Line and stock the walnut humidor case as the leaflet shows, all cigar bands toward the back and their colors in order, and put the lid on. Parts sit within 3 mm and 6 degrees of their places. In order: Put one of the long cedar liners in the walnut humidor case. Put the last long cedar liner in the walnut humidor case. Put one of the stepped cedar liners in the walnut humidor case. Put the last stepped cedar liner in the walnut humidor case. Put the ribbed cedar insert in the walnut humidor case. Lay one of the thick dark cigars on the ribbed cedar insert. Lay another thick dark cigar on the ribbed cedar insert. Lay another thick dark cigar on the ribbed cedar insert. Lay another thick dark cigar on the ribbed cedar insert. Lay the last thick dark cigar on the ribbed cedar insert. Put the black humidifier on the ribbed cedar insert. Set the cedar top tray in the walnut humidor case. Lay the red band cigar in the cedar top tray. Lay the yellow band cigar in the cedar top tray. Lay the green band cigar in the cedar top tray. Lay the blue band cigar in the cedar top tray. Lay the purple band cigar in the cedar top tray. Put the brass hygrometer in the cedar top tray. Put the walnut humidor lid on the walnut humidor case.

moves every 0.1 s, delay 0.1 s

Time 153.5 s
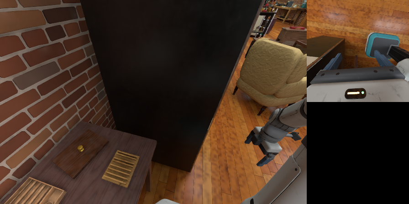C540 R616647329499600500492500400103e570526277

B501495519
B501495525
R500500501 B502495534
B503495543
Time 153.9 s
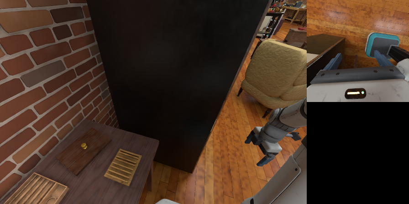C540 R616647329499600500492500400103e570526277

R499500501 B503496553
B503496565
B504497573
R499500501 B505498582
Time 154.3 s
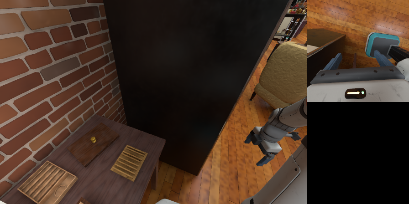C540 R616646329499600501492501400103e570526277

B505498592
B507500602
B507501609
R499500500500499500500 B507501615
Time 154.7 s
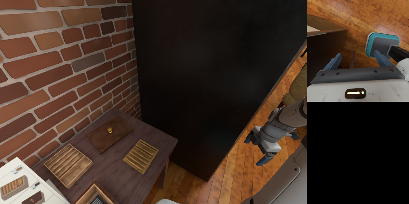C540 R616646329499600500492500400103e570526277

B508503618
R499500501 B509505621
B507505622
B508508620
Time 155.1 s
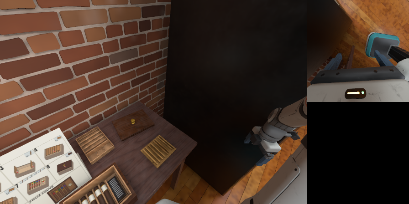C540 R616646329500600500493500400103e570526276

B509510612
B505507608
B505510606
B506516593
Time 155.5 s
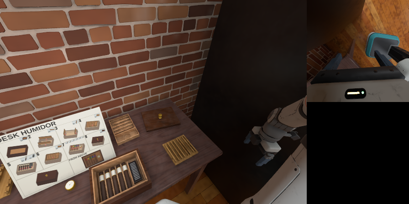C540 R615647329499600500493500400103e570526277

B504513590
B505515588
B510521571
R497503506 B507517560
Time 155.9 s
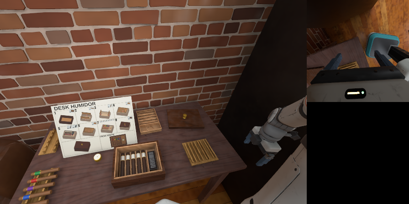C539 R615646330499600501493501400103e569526280

B504516556
B504521544
B502521546
R502499498500501500500 B501521546
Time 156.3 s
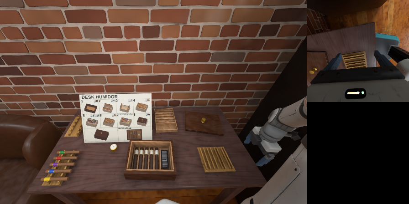C540 R616647329500600500493500400103e571526276

B502524535
B500523526
B498523522
B497525513
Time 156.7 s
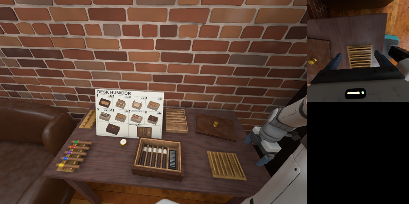C540 R616647329500600500492500400103e570526277

hold
R500500499
hold
hold
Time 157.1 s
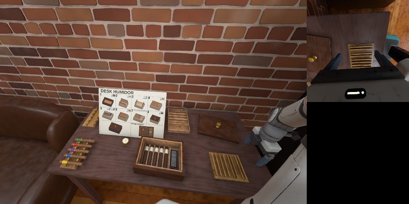C540 R616647329500600500492500400103e570526277

hold
R493500506500492500460 B500500500
R485501513500482500460
R479503521500474500460
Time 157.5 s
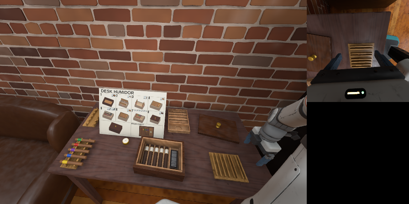C540 R615646330500600500497500400103e570526278

R474502521500470500460
R472502524500468500460
R472503526500467500460
R472502525500467501460
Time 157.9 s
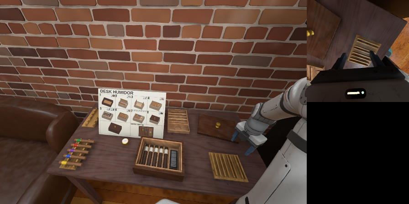C540 R604648339500600500539500408068e566526282

R472502524500467501463
R473503524500467501500
R473503524501467500500
R472502524501468500500
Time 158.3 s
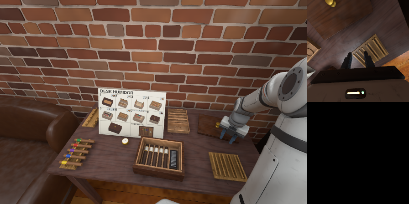C540 R592649350500600499579500438032e563528287

R472502524500468501500
R473502525500467501500
R473503524500467500500
R472503524500468500500
